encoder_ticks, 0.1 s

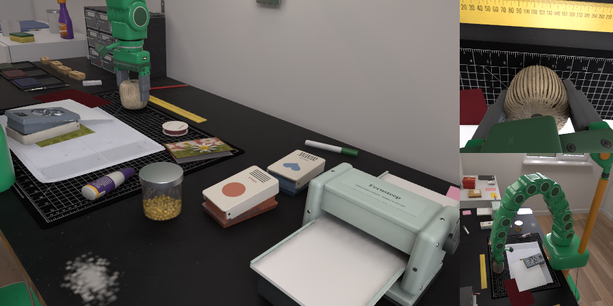R joints -14 11 -1 30 4 9 -3, 545 130 52, 1 0 -100, 26 -97 1, 72. Camera 25 -789 375, 64 63 -44, 72 -69 5
1885,2175,2034,2389,2091,2148,2019,72

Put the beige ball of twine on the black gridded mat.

1882,2180,2035,2391,2092,2141,2019,62
